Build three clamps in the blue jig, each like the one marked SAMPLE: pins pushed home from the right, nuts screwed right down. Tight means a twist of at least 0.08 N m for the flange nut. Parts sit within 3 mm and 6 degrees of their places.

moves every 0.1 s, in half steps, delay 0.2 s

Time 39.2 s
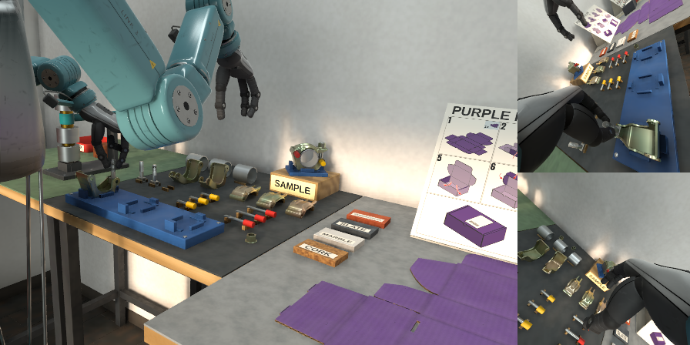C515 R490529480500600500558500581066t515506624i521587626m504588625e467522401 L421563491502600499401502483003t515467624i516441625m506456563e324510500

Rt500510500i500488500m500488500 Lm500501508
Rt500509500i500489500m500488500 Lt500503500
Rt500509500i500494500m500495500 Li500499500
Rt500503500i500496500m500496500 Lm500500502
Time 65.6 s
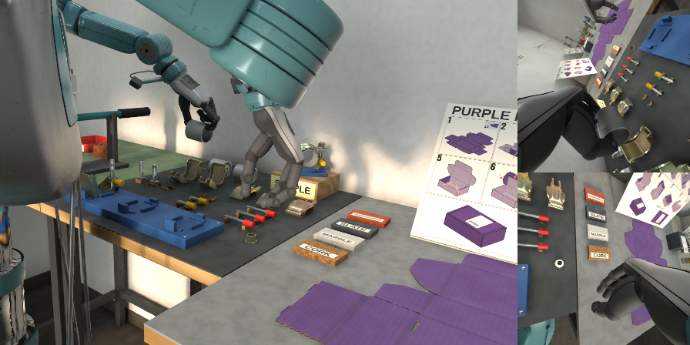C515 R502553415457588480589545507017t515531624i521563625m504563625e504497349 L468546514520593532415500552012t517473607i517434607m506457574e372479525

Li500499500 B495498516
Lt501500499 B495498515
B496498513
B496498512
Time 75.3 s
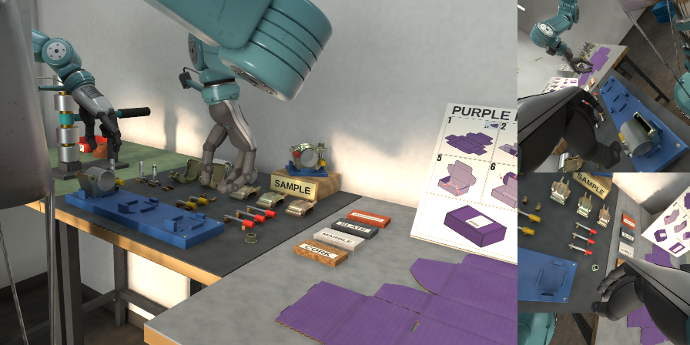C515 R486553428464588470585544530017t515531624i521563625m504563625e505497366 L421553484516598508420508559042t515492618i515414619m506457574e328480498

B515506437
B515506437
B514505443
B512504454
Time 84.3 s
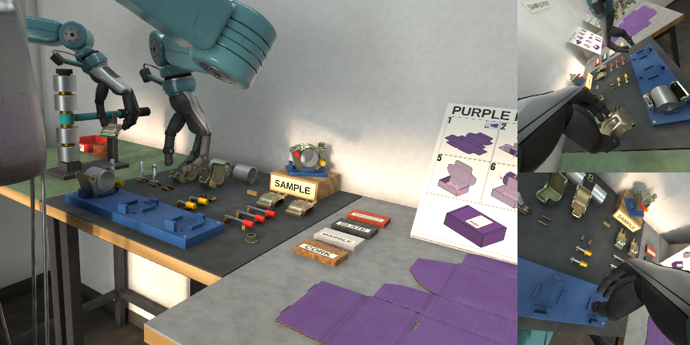C515 R462553461470588464578545544017t515531624i521563625m504563625e492498402 L413544517498600500401498513040t515482624i524427626m506427626e321485512

hold
hold
hold
hold
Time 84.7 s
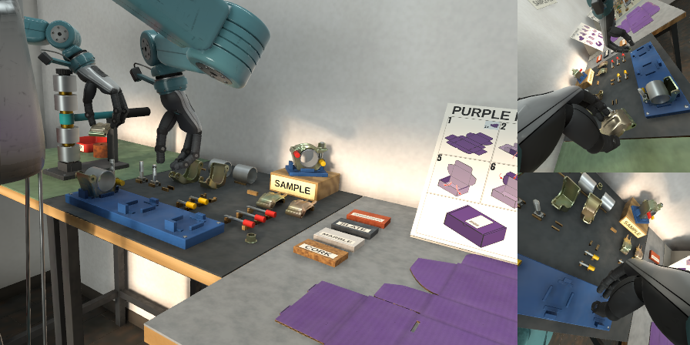C515 R459553463471588463576545547017t515531624i521563625m504563625e490498406 L408545518498600500400498509040t515482624i524427626m506427626e315485510

L506502479501508502500
L512506454503518505500
L518512430502528507500
L520514416502534507500
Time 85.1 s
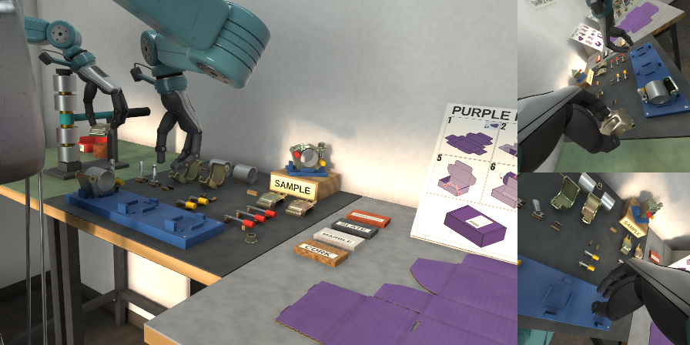C515 R459553463471588463576545547017t515531624i521563625m504563625e490498405 L408545517497600500401497511040t515482624i524427626m506427626e316485511

L522514408504538507500
L522514408504538509500
L521516412504536509500
L518518422502532507500
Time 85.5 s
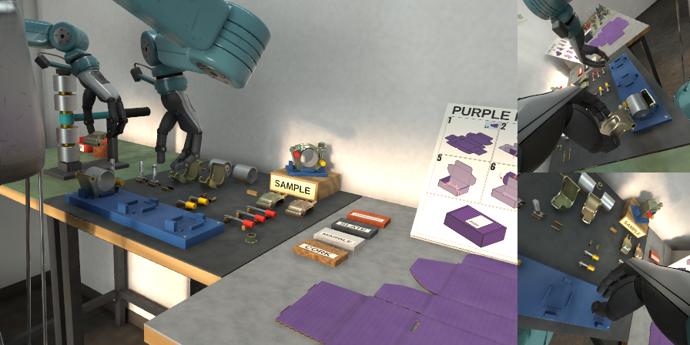C515 R459553463471588463576545547017t515531624i521563625m504563625e490498405 L411547503493600503405492531040t515482624i524427626m506427626e323488511

L511526449501520504500
L506530479499508502500
L501522496500502500500
hold
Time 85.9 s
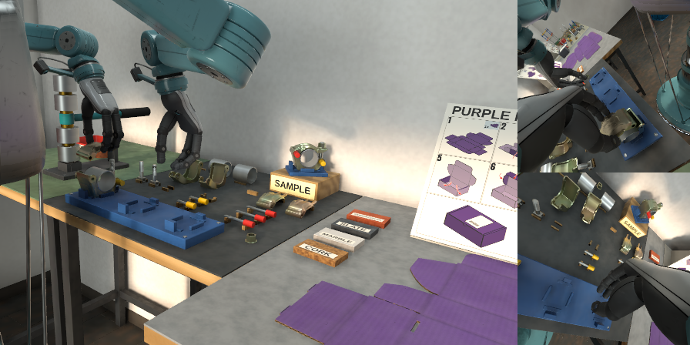C515 R459553463471588463576545547017t515531624i521563625m504563625e490498405 L416552485489599509417486553040t515482624i524427626m506427626e333492510

hold
L500498500
hold
L502500501498500499500
L504504499496502501500
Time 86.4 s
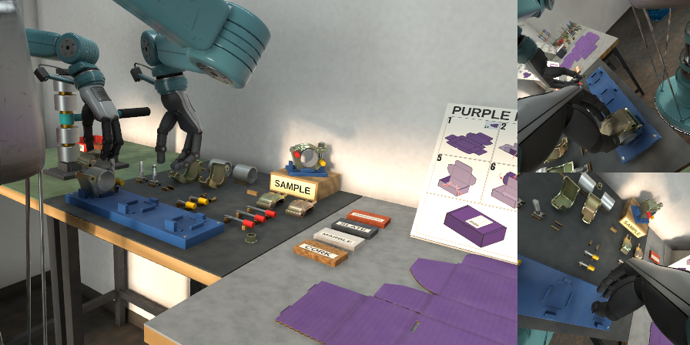C515 R459553463471588463576545547017t515531624i521563625m504563625e490498405 L416555484489599509417486554040t515482624i524427626m506427626e334493510

L506510500494502500500
L504514501
L500514500
L498514499
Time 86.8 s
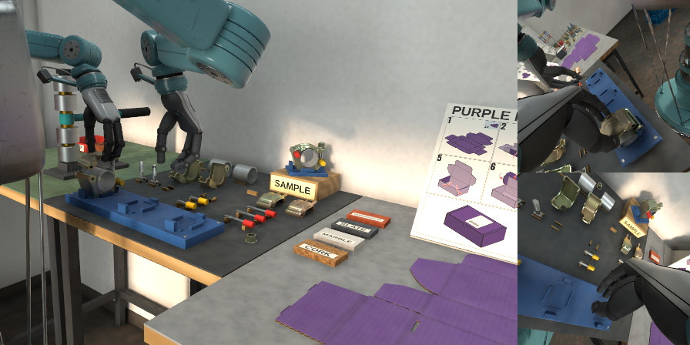C515 R459553463471588463576545547017t515531624i521563625m504563625e490498405 L417556484489599506418487555040t515482624i524427626m506427626e334494509

L500512500
L500506500500498500500
L501500498500496500500
L501498498500492500500
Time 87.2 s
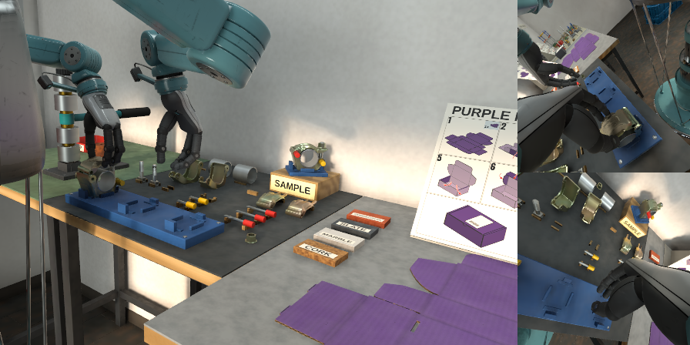C515 R459553463471588463576545547017t515531624i521563625m504563625e490498405 L417559484489599506418487555040t515482624i524427626m506427626e334495509

L500500500497494495500e491496502
L498502501494498490500
L496502501491502487500
L496504501491504485500
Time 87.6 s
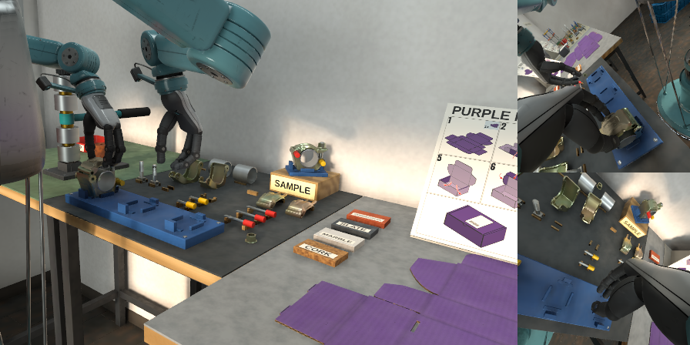C515 R459553463471588463576545547017t515531624i521563625m504563625e490498405 L417559484491599504415490552040t515482624i524427626m506427626e334495509

L497506503495502488500
L499508502497502495500
L500510500
L500510500499502502500
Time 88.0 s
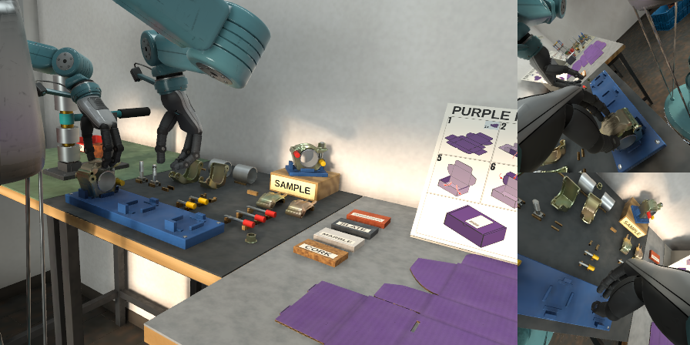C515 R458553463471588463576545547017t515531624i521563625m504563625e490498405 L416560484499600499416500554040t515482624i524427626m506427626e329496508

L500508500
L500504500502502501500
hold
hold
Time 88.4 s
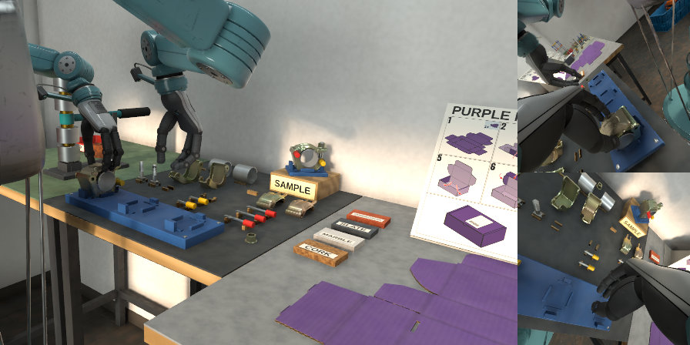C515 R459553463471588463576545547017t515531624i521563625m504563625e490498405 L416562484498600499417499555040t515482624i524427626m506427626e329497508

Rt500496500i500504500m500504500 Lt501487498i499507499m501507498
L500500500t500496500i500502500m500502500
Ri500503500 Lt500501500i500499500m500499500
Lt500501500i500499500
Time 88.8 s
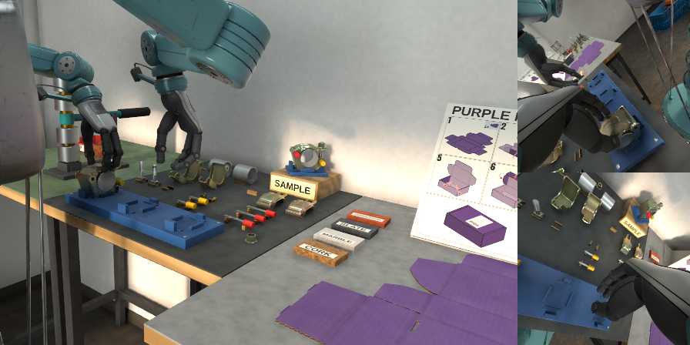C515 R459553463471588463576545547019t515530624i521564625m504564625e490498405 L416562484498600500417499556040t515482625i524427626m506427626e329497508

Lt500501500i500498500m500498500
Lt500502500i500497500m500498500
Lt500505500i500494500m500494500
Lt500506500i500493500m500493500
